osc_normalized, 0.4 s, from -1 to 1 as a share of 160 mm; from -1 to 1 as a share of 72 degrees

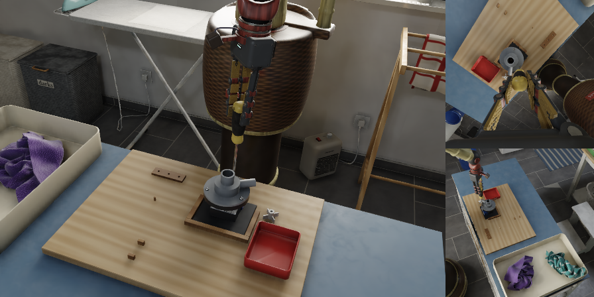R 556 169 286, 4 -6 -100, -66 -75 2, 31. Camera 1292 459 759, -74 -33 -59, -44 90 4

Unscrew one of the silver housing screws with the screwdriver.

[-0.018, -0.031, 0.001, 0.000, -0.006, 0.561, 1.00]
